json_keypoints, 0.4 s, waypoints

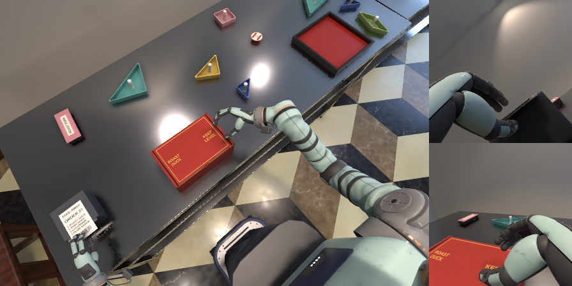R 495 -124 165, 12 78 -61, 98 0 19, 40, tips 13 13 105, 18 66 106, 4 66 105. L 506 403 79, 86 -16 -49, -50 -1 -87, 24, tips 13 -21 105, 17 -58 106, 4 -58 105. Base. Camera 255 93 826, 30 -24 -92, -63 -77 -1
{"right": {"points": [480.5, -218.1, 238.0, 465.3, -123.9, 159.1, 524.6, -124.2, 170.5], "thumb": [13.0, 13.0, 104.5], "index": [17.8, 65.9, 105.7], "middle": [3.5, 66.0, 105.3]}, "left": {"points": [402.8, 421.8, 137.7, 494.7, 402.9, 59.8, 516.5, 403.4, 97.6], "thumb": [12.9, -21.4, 104.7], "index": [17.3, -57.5, 105.6], "middle": [3.6, -57.7, 105.2]}, "base": [0.0, 0.0, 0.000]}

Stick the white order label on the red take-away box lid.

{"right": {"points": [480.6, -218.3, 237.7, 471.1, -124.1, 160.0, 518.9, -124.4, 169.1], "thumb": [12.0, 14.3, 104.5], "index": [17.8, 61.9, 105.7], "middle": [3.6, 63.2, 105.2]}, "left": {"points": [410.2, 421.8, 137.9, 502.1, 403.2, 59.9, 524.0, 403.7, 97.7], "thumb": [13.0, -21.1, 104.8], "index": [17.3, -56.9, 105.1], "middle": [3.6, -57.9, 105.2]}}
